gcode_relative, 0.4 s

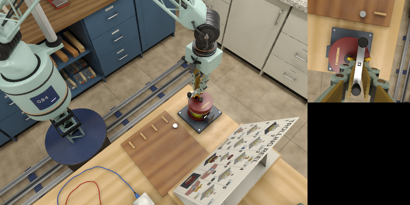R 709 561 186, 1 0 -100, -100 0 -1, 15. Camera 1101 30 1056, -45 31 -83, 65 75 -7

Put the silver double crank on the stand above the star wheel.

G91 G1 X0.1 Y0.1 Z-8.3 A0.0 B0.0 C0.0 S7.5
